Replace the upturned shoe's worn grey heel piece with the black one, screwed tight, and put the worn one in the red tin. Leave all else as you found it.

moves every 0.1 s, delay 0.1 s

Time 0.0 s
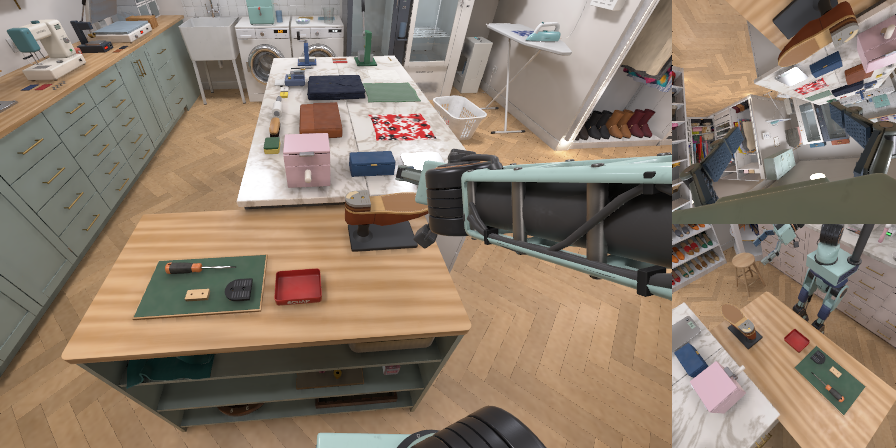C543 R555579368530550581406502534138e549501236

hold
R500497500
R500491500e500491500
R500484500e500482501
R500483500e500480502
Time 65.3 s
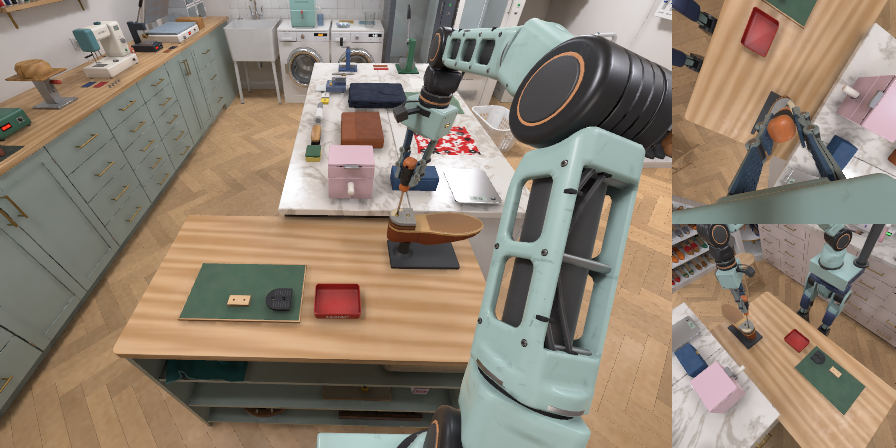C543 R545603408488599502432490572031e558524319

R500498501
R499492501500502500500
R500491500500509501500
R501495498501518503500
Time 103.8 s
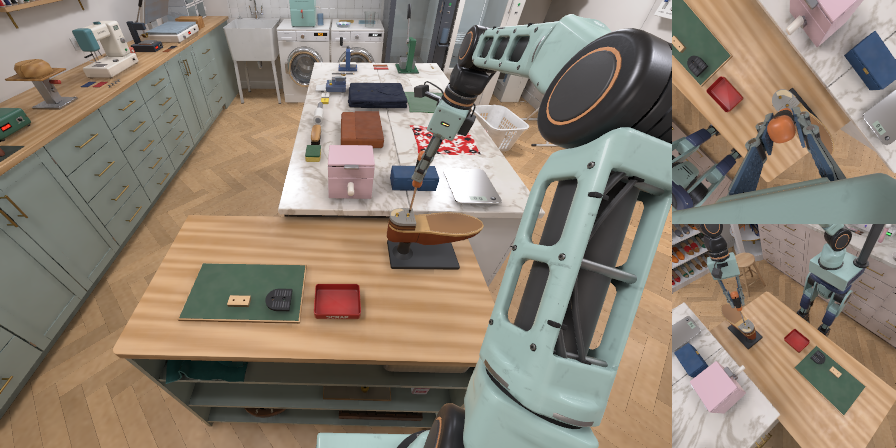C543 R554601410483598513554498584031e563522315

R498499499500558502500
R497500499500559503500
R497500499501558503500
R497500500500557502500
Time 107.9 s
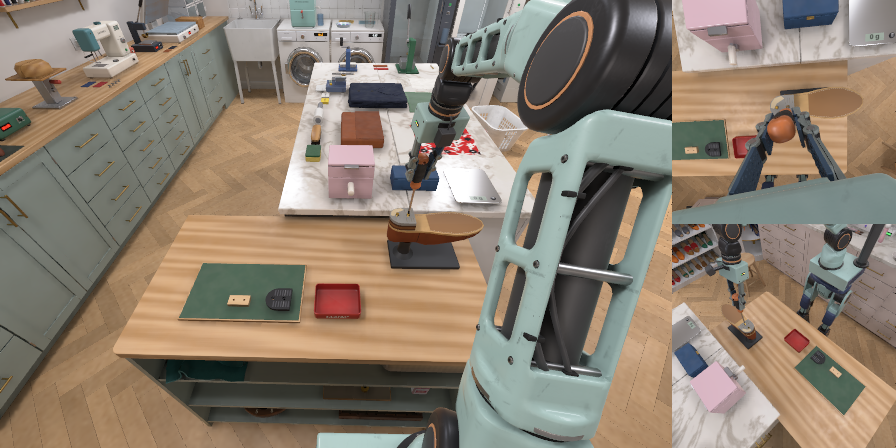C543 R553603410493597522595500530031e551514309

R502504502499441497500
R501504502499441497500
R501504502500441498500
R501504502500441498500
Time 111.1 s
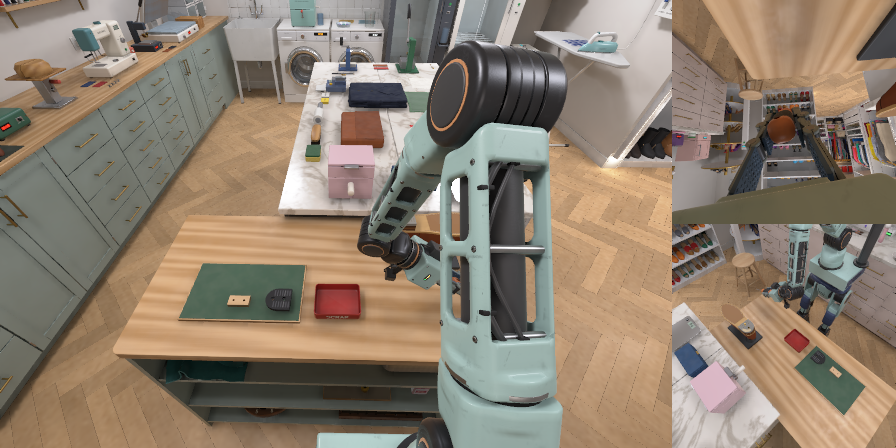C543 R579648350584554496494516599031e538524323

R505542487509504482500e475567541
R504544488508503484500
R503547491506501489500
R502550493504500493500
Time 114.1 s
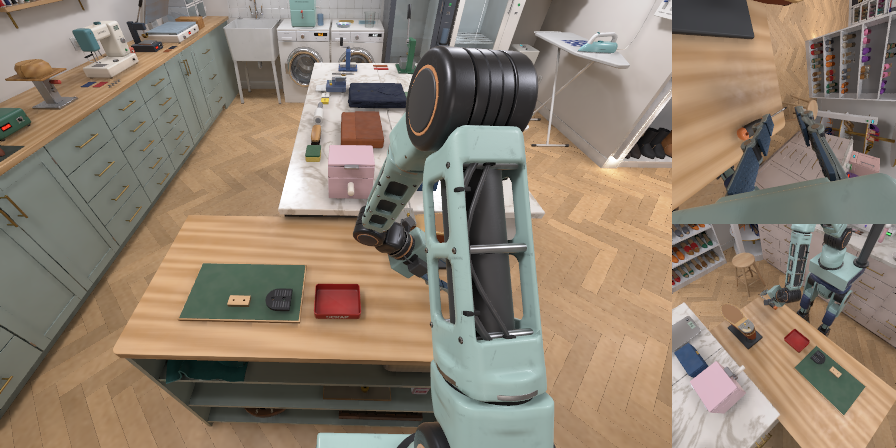C543 R572647361575566497566425500039e533525324

R487481526537538514496
R487483527534540514500e511489486
R487484528532543514496e511493490
R487485528528544514500e508496494
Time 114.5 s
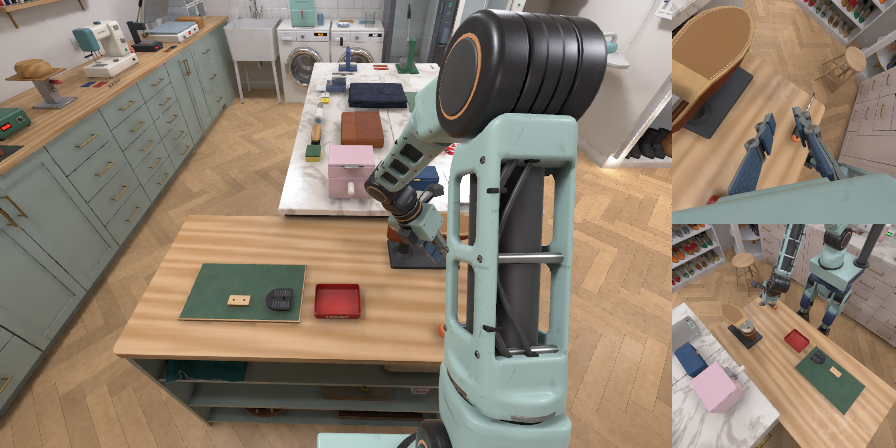C543 R567639372557582498555460427031e537517316

R486486528526545514496e506497497
R485487528524546514500e506500500
R486488529521547514496e506503503
R486489529518549514500e506506507
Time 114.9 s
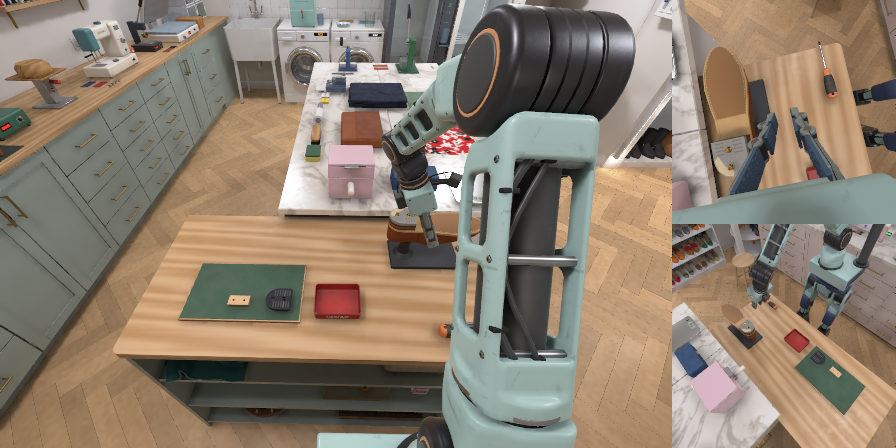C543 R560633385536593498495500400024e540516314

R485490530515551514500e506508510
R484492531512551515500
R483493533509550515500
R482496538506544513500
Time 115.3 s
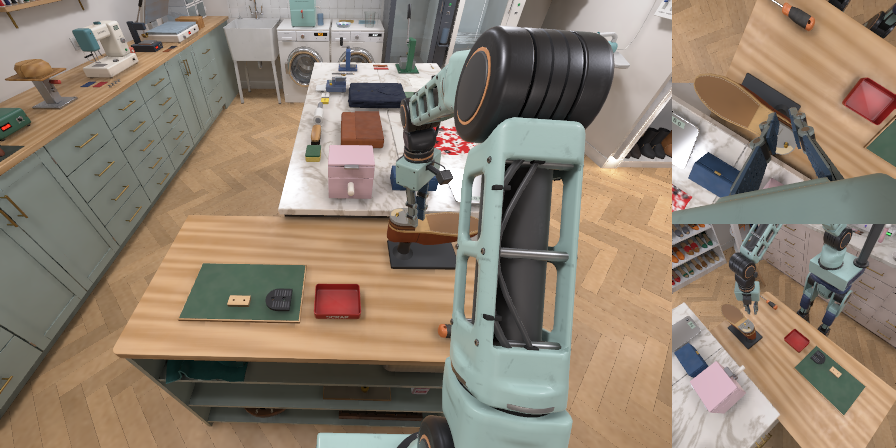C543 R553629398513599499425509435021e542520319

R480501541503535510500
R485510529501521506500
R493515514501508502500
R499511503
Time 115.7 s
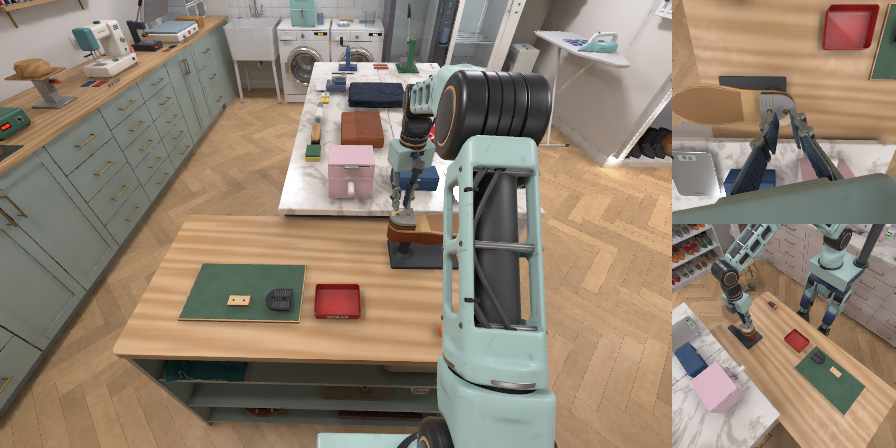C543 R546631412500600499403500474021e542531329

R500506500
hold
hold
hold
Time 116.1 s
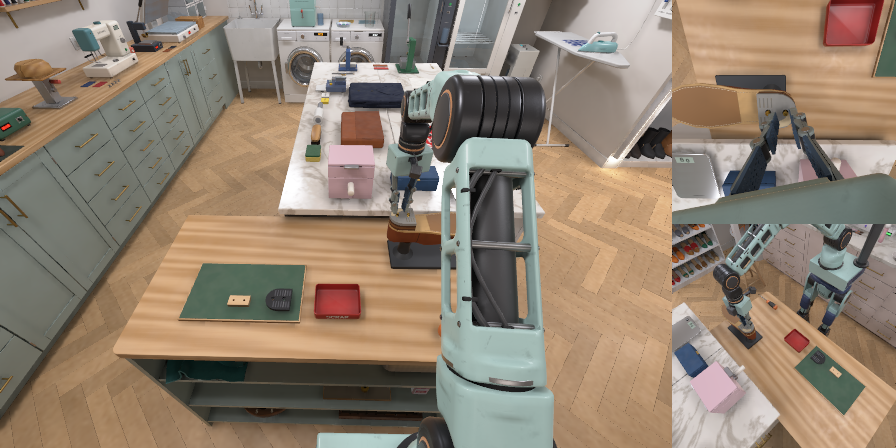C543 R546633413500600500404500474021e542533330

R500500500
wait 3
R500505500
R499509500
R499512500
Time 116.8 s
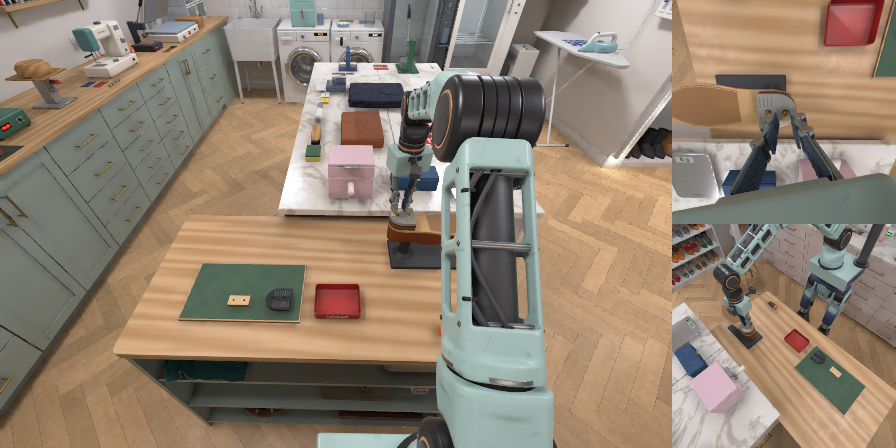C543 R546634413500600500404500474021e542533331

R499513500
R499510500
R499506500
hold
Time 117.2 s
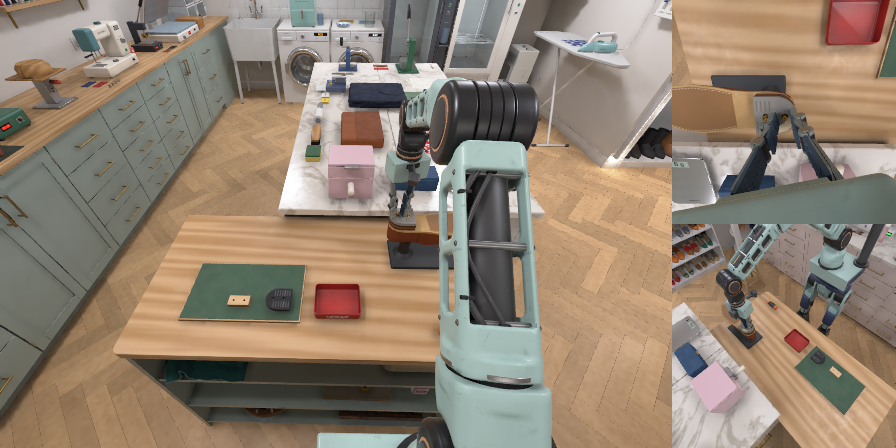C543 R545638413500600500404500474021e542535332

hold
hold
R500502501
R499499501
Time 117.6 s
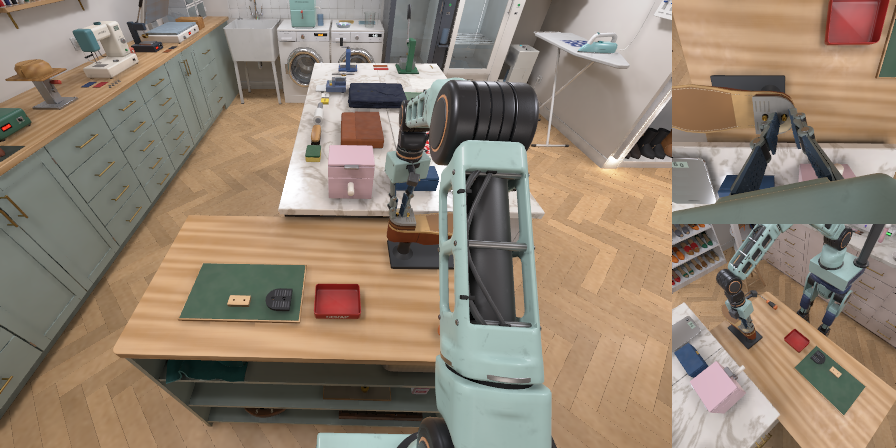C543 R545638413500600500404500474021e542535332

R499498501
hold
hold
R500500500500500500479
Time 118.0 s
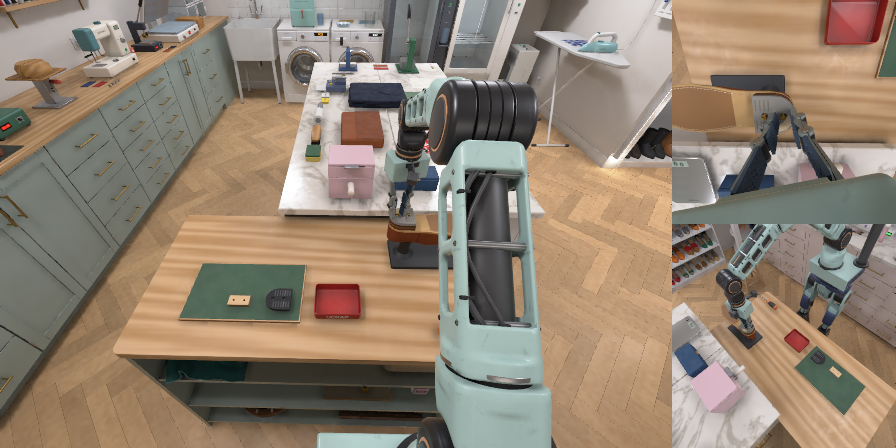C543 R545638413500600500404500474021e541534332

hold
hold
hold
hold
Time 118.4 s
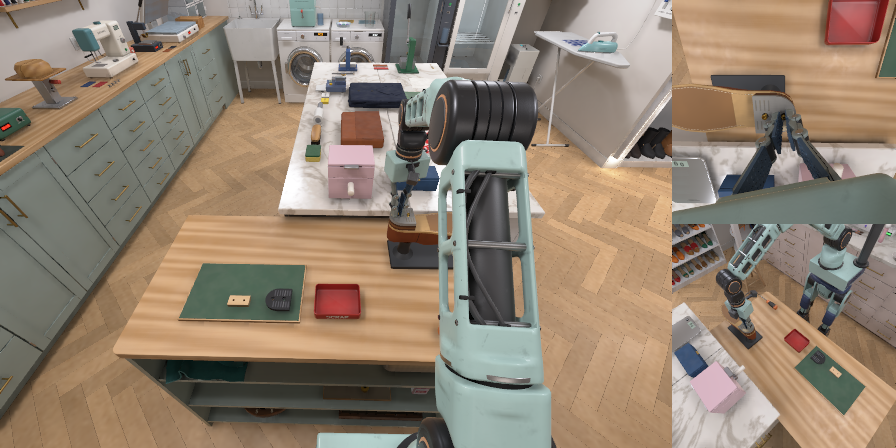C543 R545638413500600500404500474008e541534331

hold
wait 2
R500500500500488500500
R501500500500475500500e510501499
R501500500500461500500
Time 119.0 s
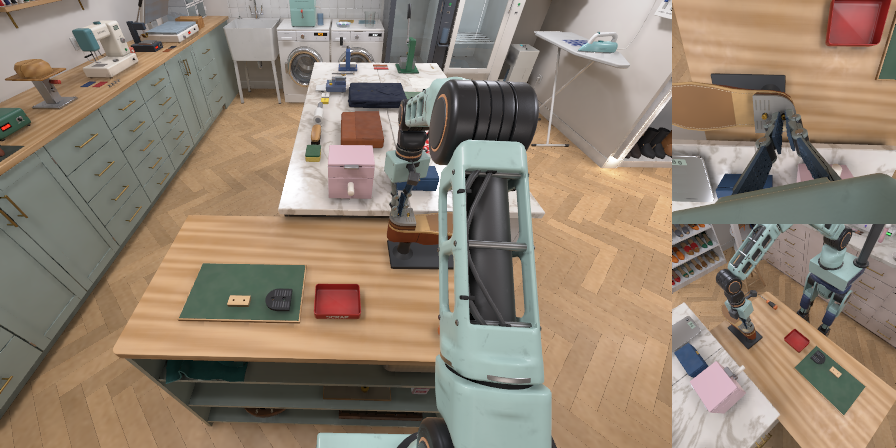C543 R545638413500600500406500467008e542534331

R501500500500449500500
R501500500500444500500
R501500501499445500500
R501500501499444500500e516505501
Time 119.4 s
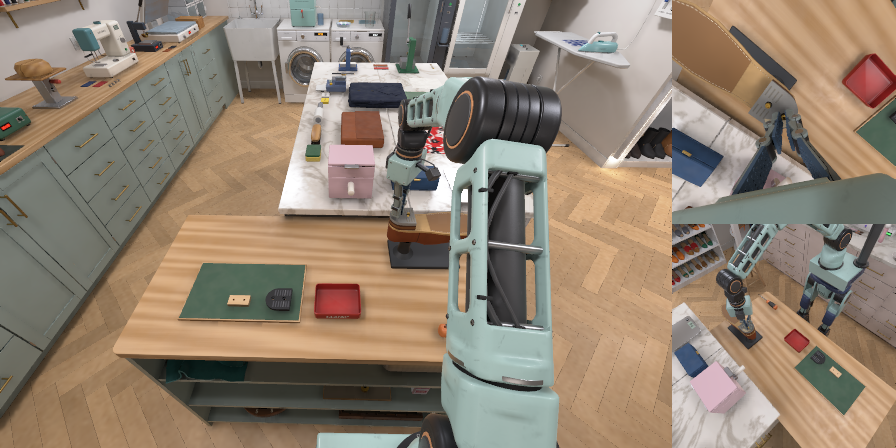C543 R545638413500600500450500413008e547534331

R501500501500444500500
R501500501500442500500
R501501501500443500500
R501501501500444500500e516506500
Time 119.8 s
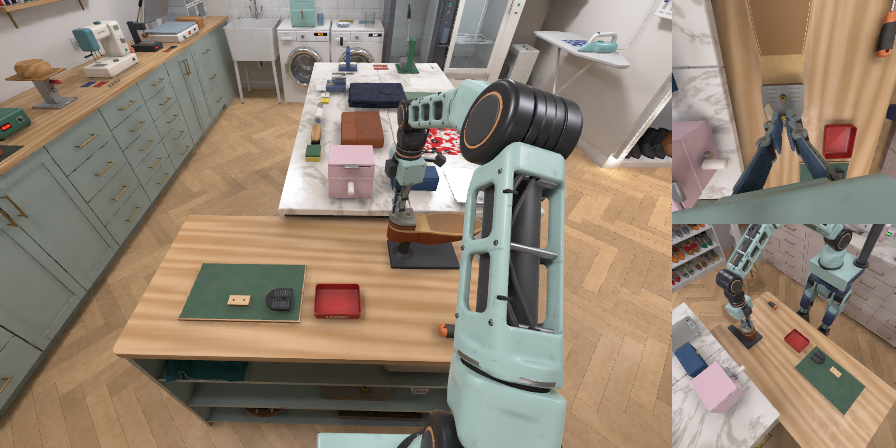C543 R545638413500600500533500406008e553536331

R501501501500443500500
R501501501500443500500
R501501501500442500500
R501501501499444500500
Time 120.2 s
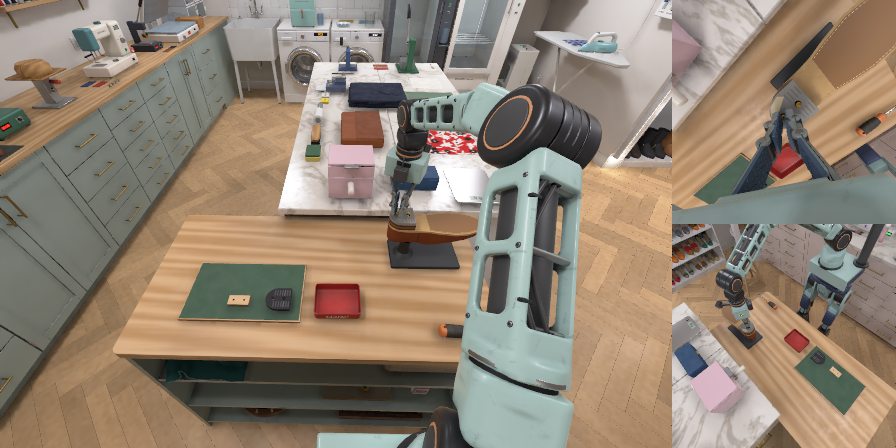C543 R545637413500600500593500464008e559538331

R501501501499443500500e514509502
R500501501500444500500
R500501501500443500500
R500501501500443500500
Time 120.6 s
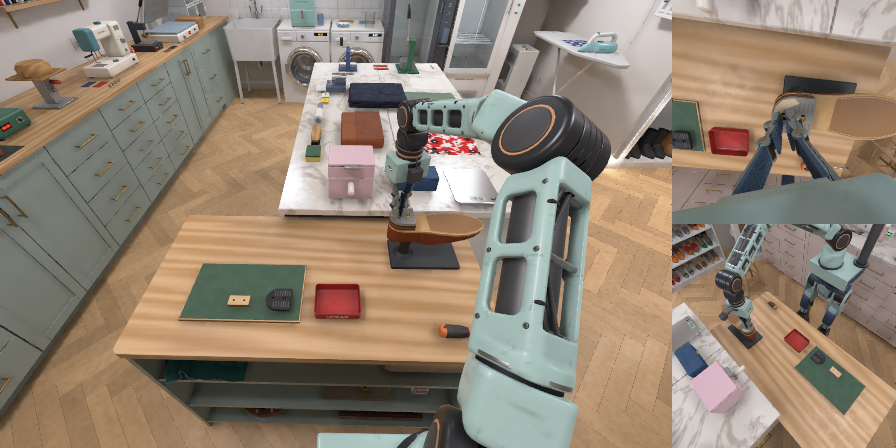C543 R545638413500600500589500546008e565541331

R500501501500442500500e513511501
R500502501500444500500
R500502501500443500500
R499502501499443500500
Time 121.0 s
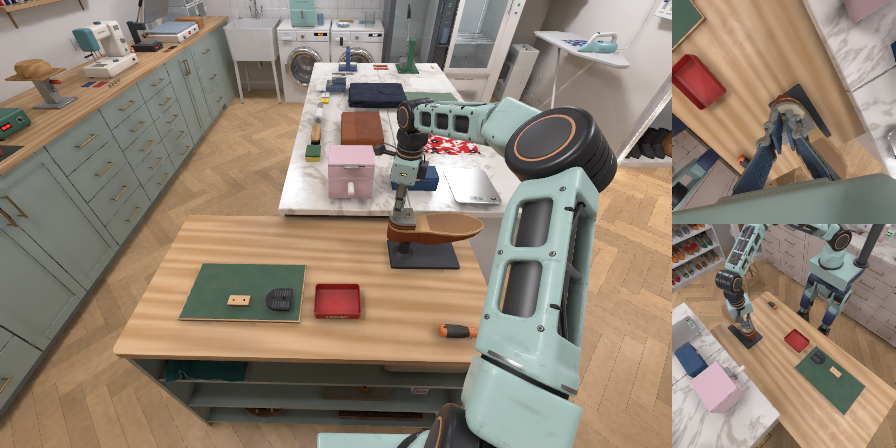C543 R545637413500600500523500597008e570545331

R499502500499443500500e510512502
R499502500500443500500
R499502500500446500500
R500502500500456500500
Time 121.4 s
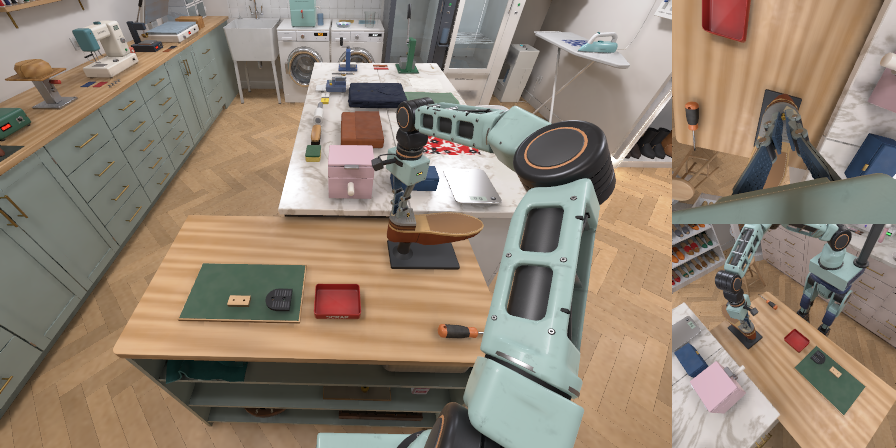C543 R545637413500600500440500580008e574549332

R500502500499469500500
R500503500499483500500
R499504500500494500500
hold
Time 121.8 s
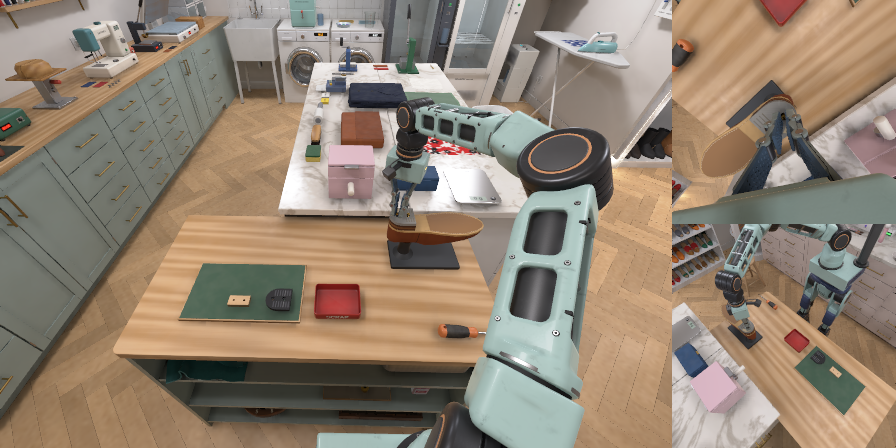C543 R545637413500600500409500542008e575552332

hold
hold
R500500500
R500497500e501502500
hold
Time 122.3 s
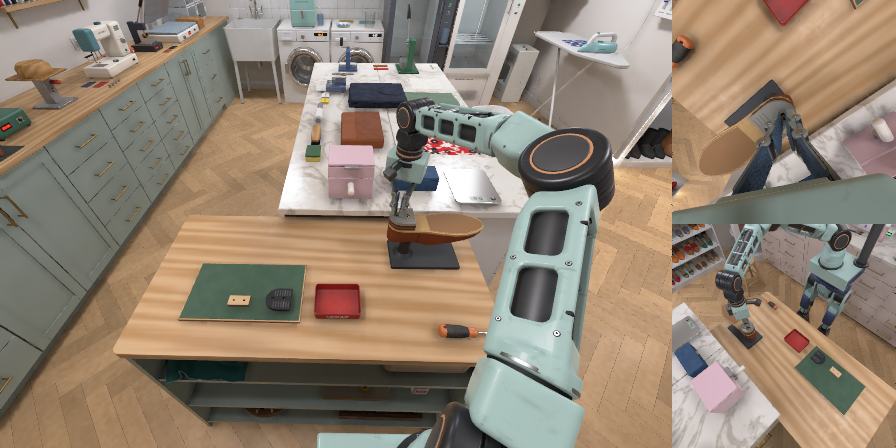C543 R545637413500600500409500541008e575551332

R501498500
hold
hold
hold
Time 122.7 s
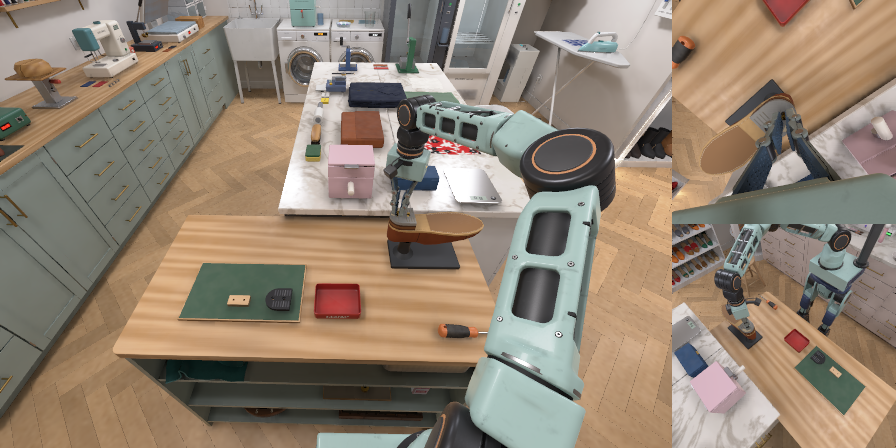C543 R545636413500600500409500542008e576551332

R500496500
R496490499
R481485492500502500500
R463484485500504500500
R449490480500508500500
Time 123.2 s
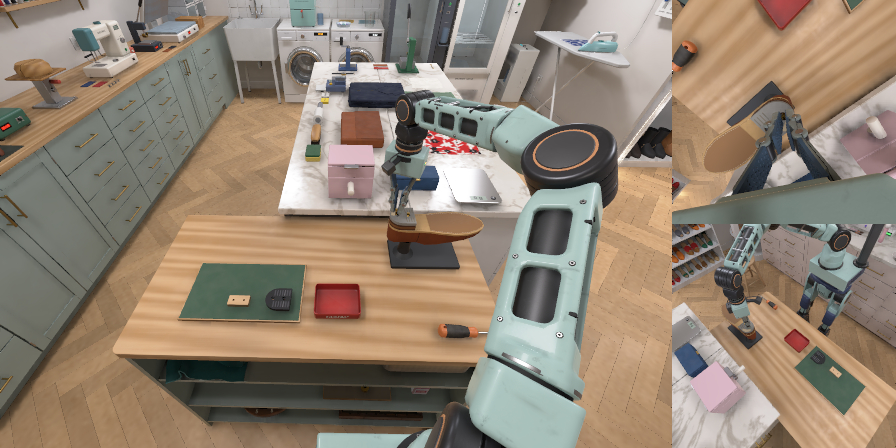C543 R542632411500600500410500543008e574549331

R442497477500512500500e481485501
R440503476499516500500e479488502
R441505477499517501500e475490504
R440507476500518501500e472491504
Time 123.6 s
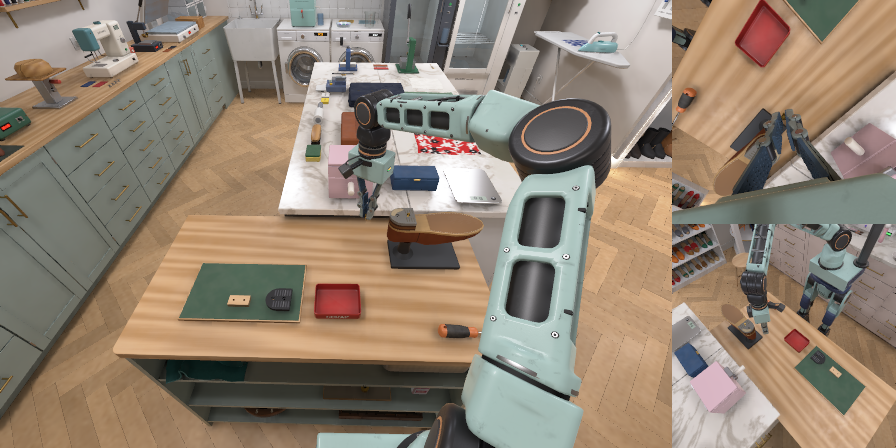C543 R518630402501600500418501558008e566542331

R442508476500519500500e471493505
R440509476500519501500e468495506
R440511477500519501500e465498506
R443513477500519500500e464501506
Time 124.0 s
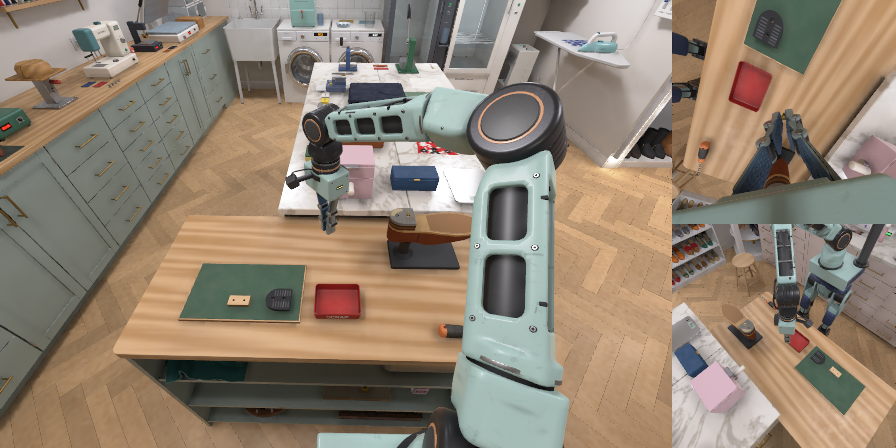C543 R492634391500600500438500578008e553538333

R442514477500518501500
R442516477500518501500
R442518477501519500500
R444520478501519500500
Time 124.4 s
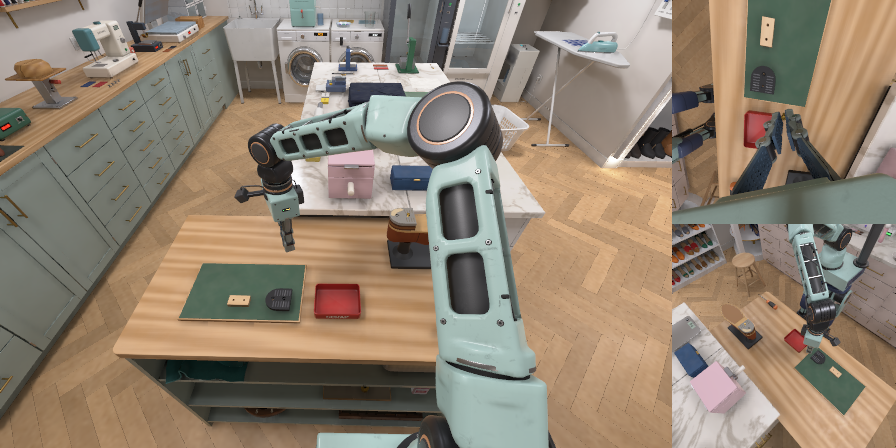C543 R466640380500600499462501592008e535539335

R443523477500518501500
R447527479500517501500e459520503
R450532480501516501500e460524502
R458539483501511501500
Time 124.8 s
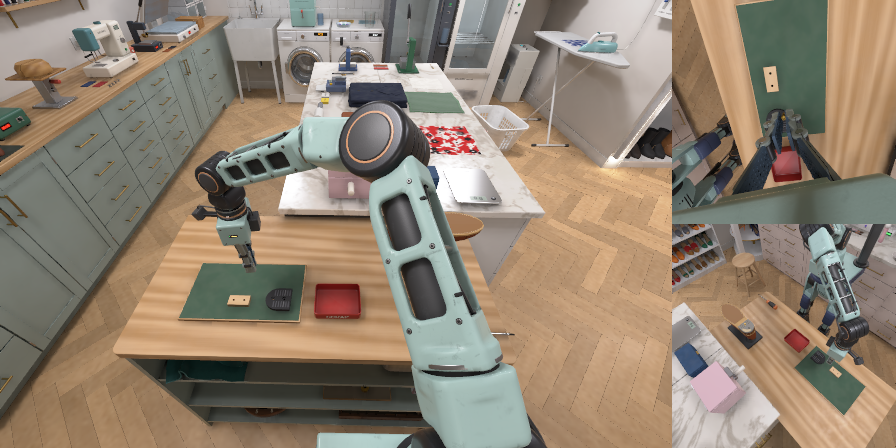C543 R442651370501600499488501599008e515546336

R468541488501506501500
R484533494500503501500
R495522498
R500512500
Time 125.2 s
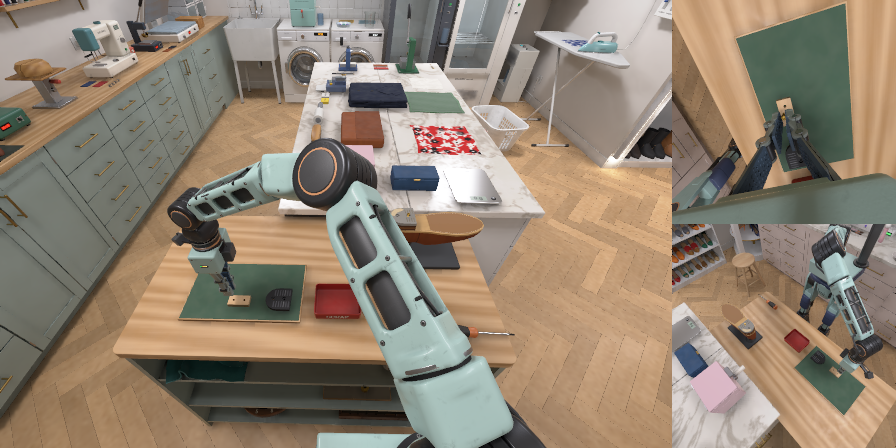C543 R428667364501600500500500600008e501557336

R501506501
hold
hold
hold
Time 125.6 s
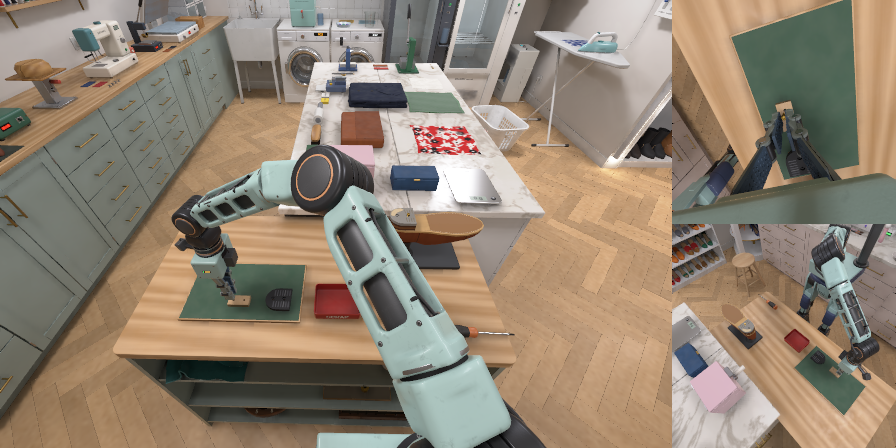C543 R428671364500600500500500600008e501559336

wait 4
R497500501
R494500502
R494500502
R496500502
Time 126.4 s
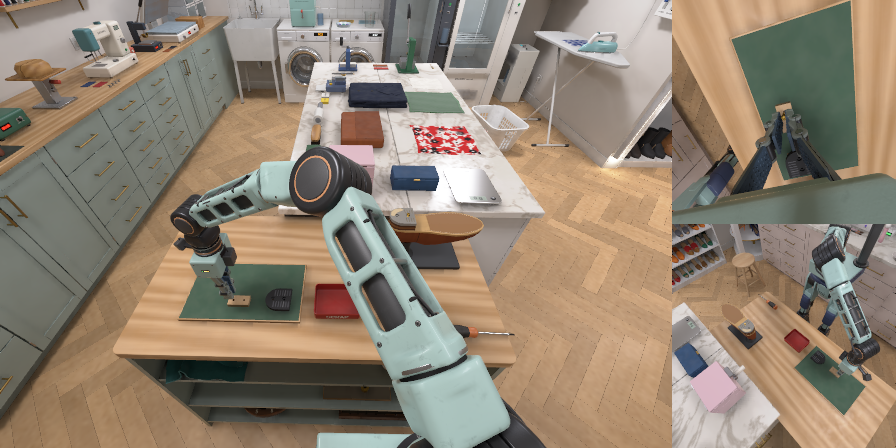C543 R427671364500600500500500600008e500560336

hold
hold
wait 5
R499500500
R498500500
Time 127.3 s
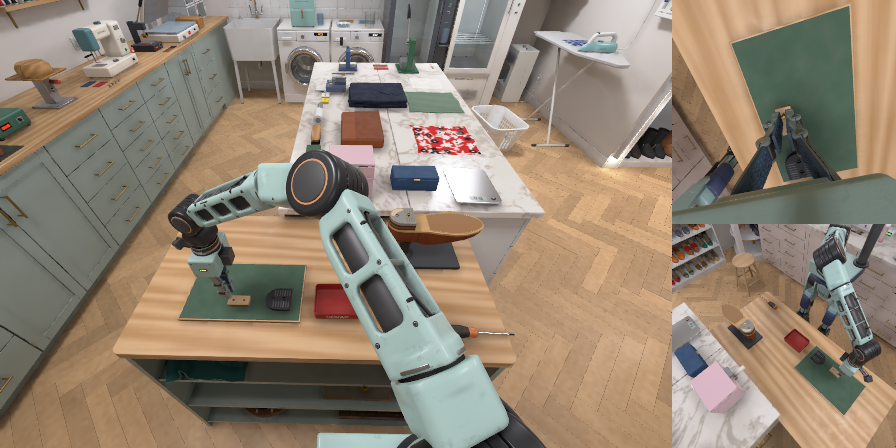C543 R426671365500600500500500600008e499561336

hold
hold
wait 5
R502503500
R504505499
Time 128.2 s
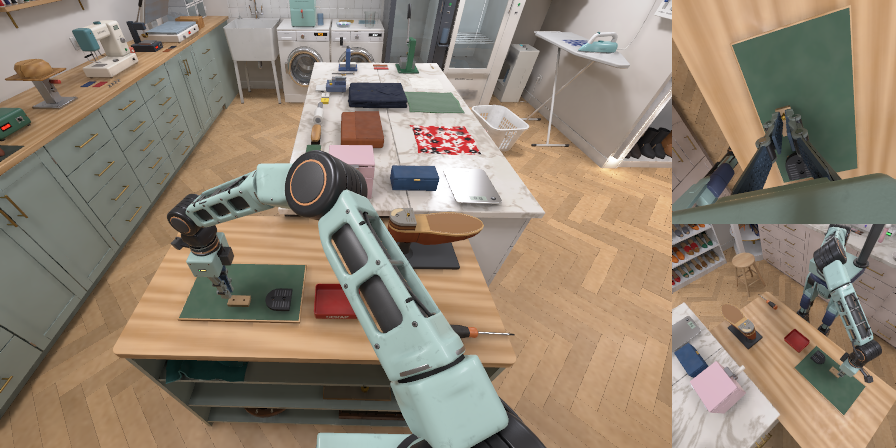C543 R425671365500600500500500600008e499561336

R506506499
R505506500
R503506500
R501506499
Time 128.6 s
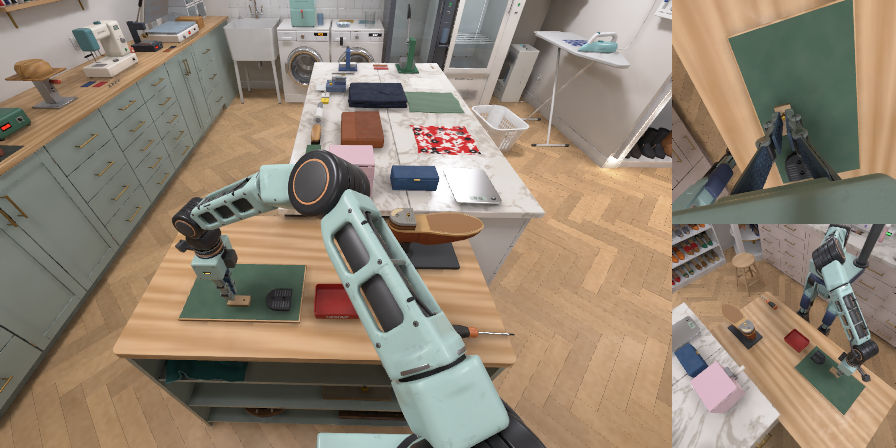C543 R427673365500600500500500600008e500561337

R500505499
R500504500
R500503500
hold
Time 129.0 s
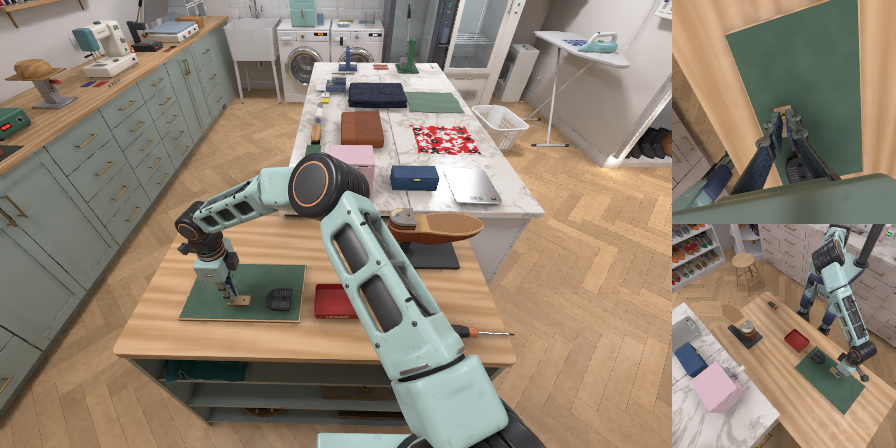C543 R428675364500600500500500600008e499562337

hold
hold
R500502500
R500506500
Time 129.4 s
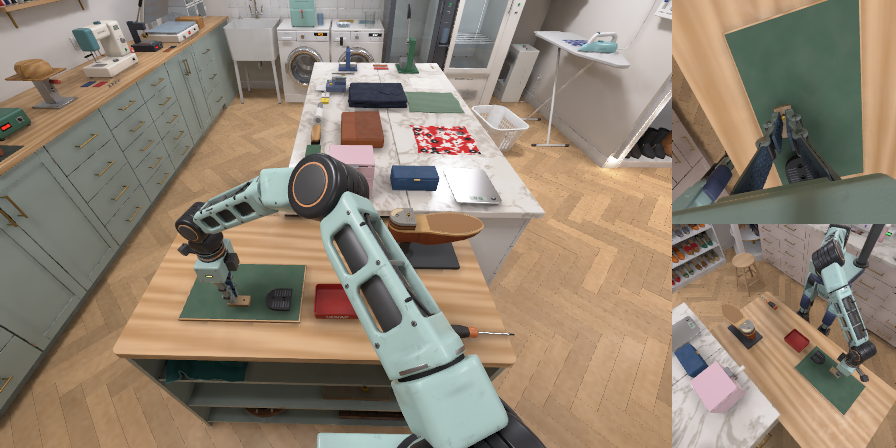C543 R428676364500600500500500600008e499562337

R500507500
R500505501
hold
hold
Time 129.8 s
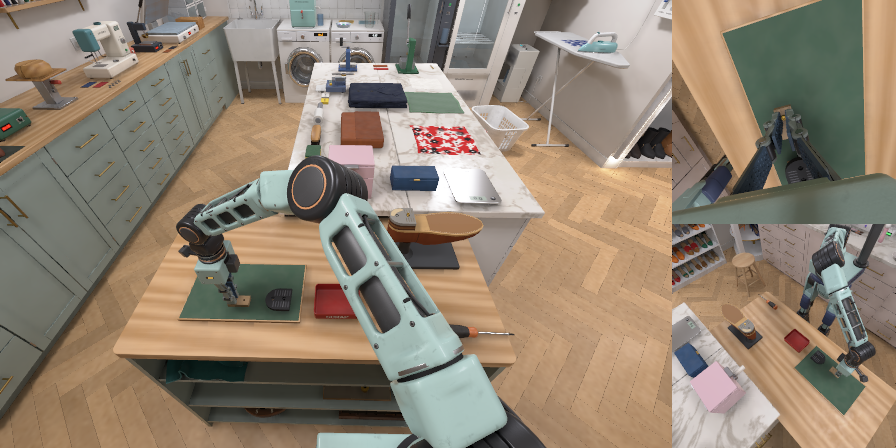C543 R428677365500600500500500600008e499563337

R500502500500500500512
R500501500
hold
R500498500
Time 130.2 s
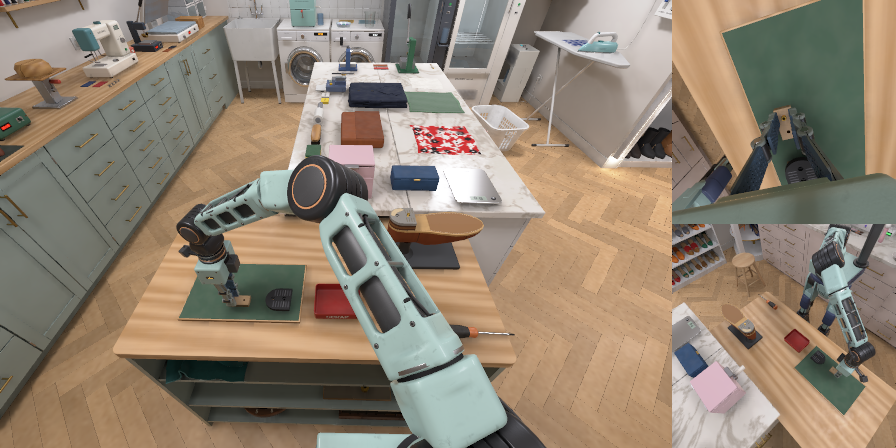C543 R428677364500600500500500600020e499563337

R500494500
R500488501501501500500
R504473502500503500500
R511458504500508500500e518473497
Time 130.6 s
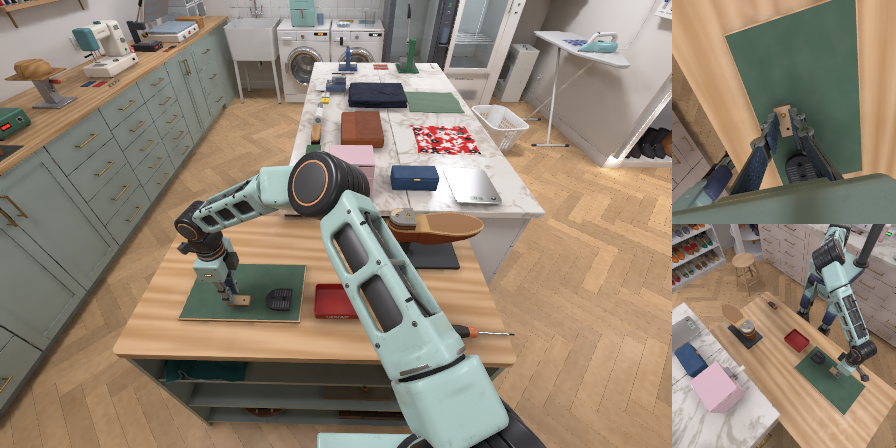C543 R428673364500600500501500600020e499561337

R524453509500520500500
R537457513500532500500
R543463516499543500500
R544470516499551500500
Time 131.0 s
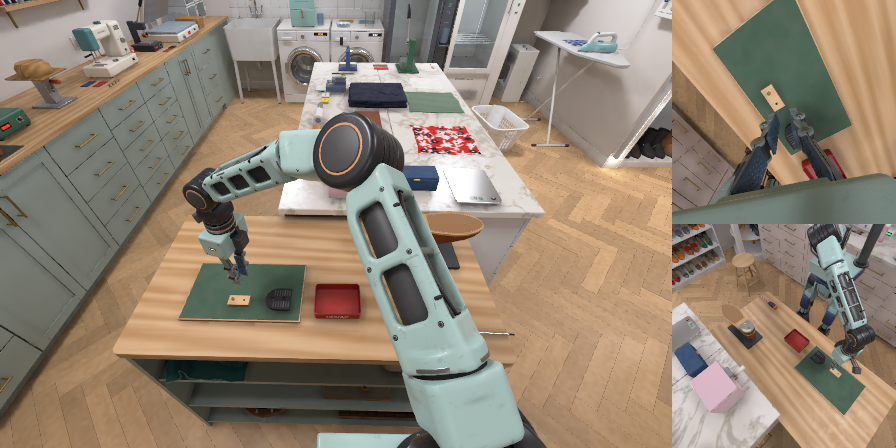C543 R440654369500600501537499593020e509547334

R542477516499552500500
R544479517500553500500e521476488
R545481517500553500500e520479488
R545484516499552500500e516481488
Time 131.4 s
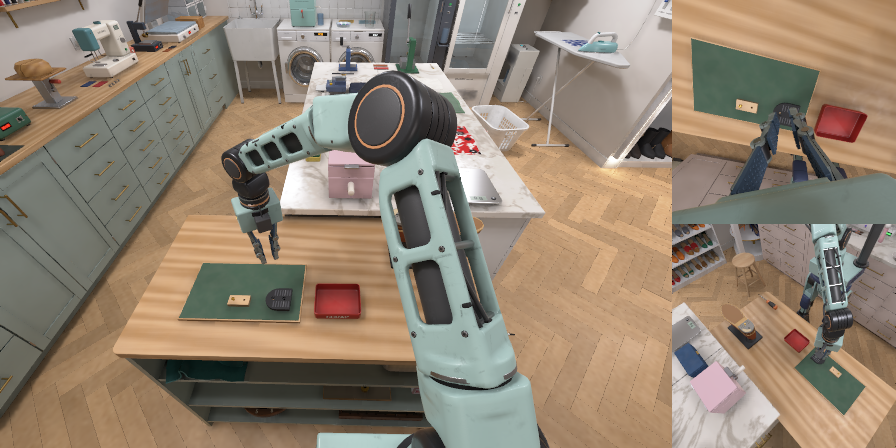C543 R459643376499600500592500538020e520534329

R545485516499553500500e513483488
R546485517500553499500e512485489
R546486517500553499500e511487490
R545488517500552500500e509490491
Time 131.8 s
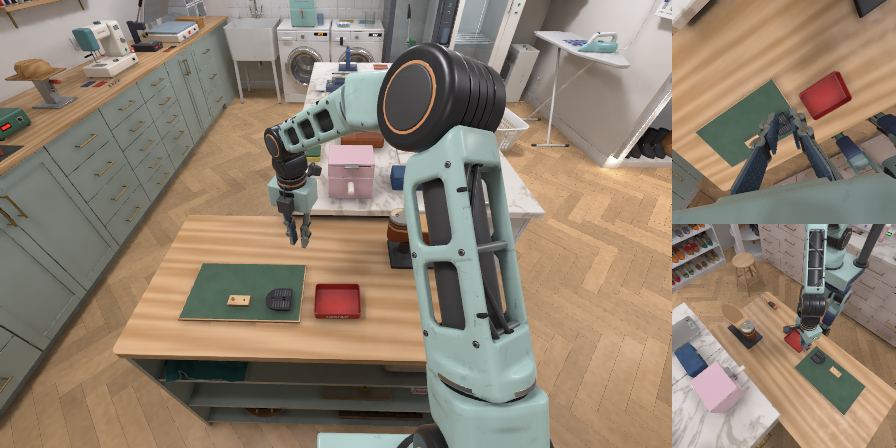C543 R479637384500600500591500459020e527526324

R545489517500552500500e508492492
R546489517500552500500e508494494
R547489517500553499500e507496496
R548491517500553499500
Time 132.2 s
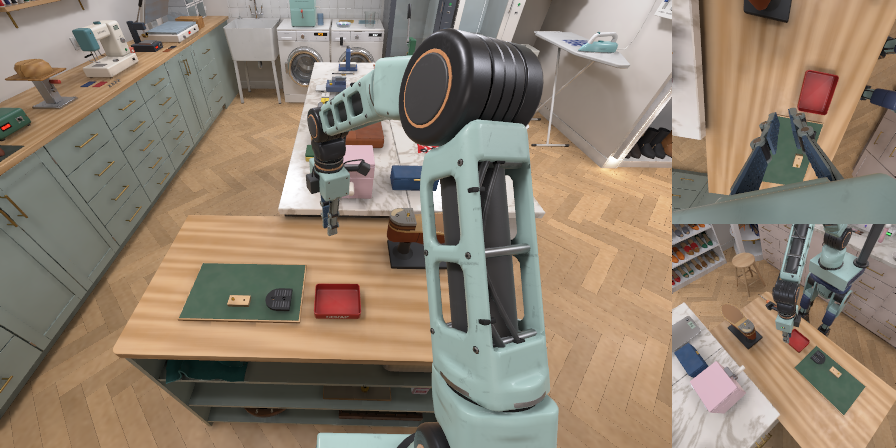C543 R499632392499600500535500406020e531522320

R547492517500553500500
R547492517500553500500
R548493518500553500500
R548495518500553499500
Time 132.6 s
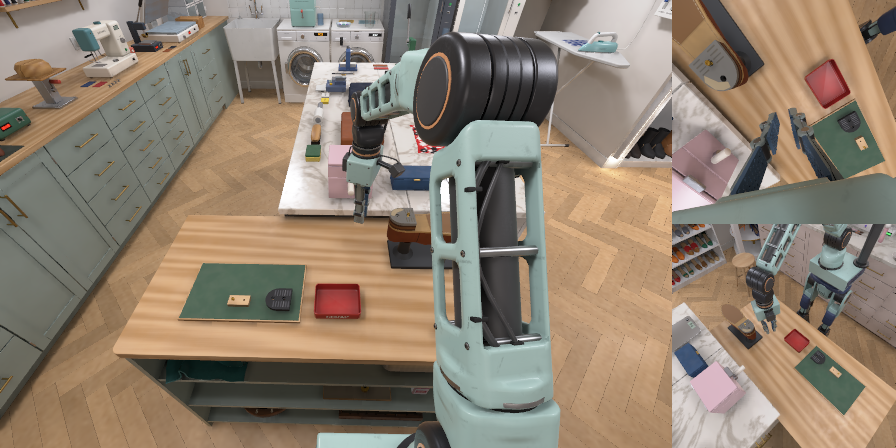C543 R520628400499600500456499410020e534522321

R550497518500549499500
R553498520501545499500e514513513
R554502520501534500500
R547507517500520500500
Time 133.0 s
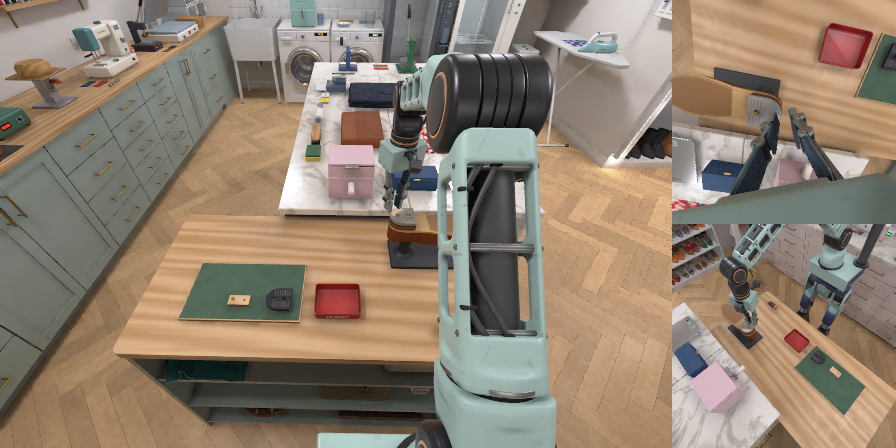C543 R542627409500600500408500461020e538526325

R530512511500510499500
R512515505
R503511501
R500506500
